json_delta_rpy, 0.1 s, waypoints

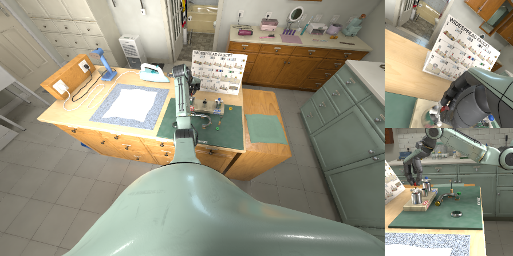R 798 -135 148, 0 0 -100, 72 -70 0, 8, tips 19 39 149, 31 66 150, 8 67 150, -13 52 68. Camera 100 -13 762, 55 -10 -83, -18 -98 0

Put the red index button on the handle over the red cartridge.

{"arm": {"position": {"x": 1.5, "y": -2.7, "z": -9.9}, "rotation": {"roll": -0.2, "pitch": -0.2, "yaw": 0.0}, "grip": 0.00, "thumb": {"thumb_x": 1.1, "thumb_y": 10.4, "thumb_z": -2.8}, "index": {"index_x": -1.3, "index_y": -4.7, "index_z": -1.8}, "middle": {"middle_x": -0.2, "middle_y": -4.1, "middle_z": -1.9}, "ring": {"ring_x": 0.0, "ring_y": 0.1, "ring_z": 0.0}}}
